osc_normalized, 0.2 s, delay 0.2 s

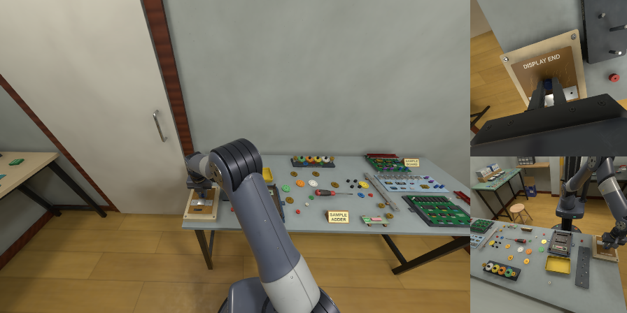R 501 323 857, 1 0 -100, -1 -100 0, 17. Base. Camera 26 156 1504, 77 1 -64, 2 -100 0

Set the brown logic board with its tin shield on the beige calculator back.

[0.006, 0.000, -0.001, -0.001, 0.006, 0.000, 0.42, 0.000, 0.000, 0.000]
